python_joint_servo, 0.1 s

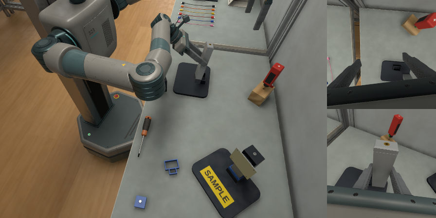R joints 98 7 -92 119 -134 93 88, 600 118 195, 76 19 -62, 35 -93 14, 50. L joints 115 28 -100 48 -75 106 -135, 748 333 322, 0 0 -100, 43 -91 0, 128. Torso joints 606. Base. Camera 712 -632 850, -22 52 -83, 92 40 1
right.servo_j([1.712, 0.116, -1.597, 2.081, -2.347, 1.629, 1.537])
right.gripper.move(0.050)
left.servo_j([2.012, 0.493, -1.750, 0.843, -1.304, 1.844, -2.350])
left.gripper.move(0.128)
torso.move(0.606)
base.move(0.000, 0.000, 0.000)

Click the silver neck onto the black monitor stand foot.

right.servo_j([1.670, 0.020, -1.629, 2.047, -2.499, 1.712, 1.726])
right.gripper.move(0.040)
left.servo_j([2.012, 0.493, -1.750, 0.844, -1.304, 1.844, -2.349])
